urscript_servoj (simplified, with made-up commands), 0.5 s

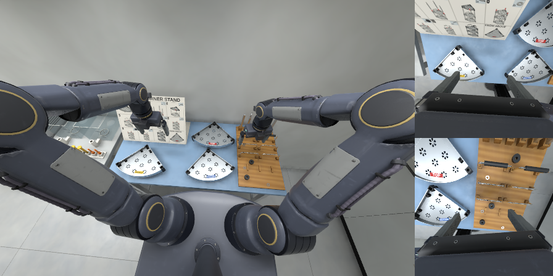R joints -6 27 0 109 -27 49 14, 428 -188 193, 0 0 -100, 19 -98 0, 110. L joints -1 13 -7 108 -21 59 5, 402 284 257, -1 0 -100, -1 -100 0, 110. Torso joints 524. Base. Camera 43 6 785, 55 4 -84, 8 -100 0
right: servoj([-0.1103, 0.4789, -0.0011, 1.9072, -0.4671, 0.8548, 0.2420])
right: rq_move(0)
left: servoj([-0.0254, 0.2302, -0.1230, 1.8931, -0.3730, 1.0231, 0.0907])
left: rq_move(0)
set_torso([0.524])
set_base([0.000, 0.000, 0.0000])

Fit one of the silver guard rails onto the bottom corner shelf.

right: servoj([0.0669, 0.5843, 0.0966, 1.9329, -0.6264, 0.7292, -0.3564])
right: rq_move(156)
left: servoj([0.2794, 0.3721, -0.1989, 1.8592, -0.3358, 0.7847, -0.3352])
set_base([0.000, 0.000, -0.0002])
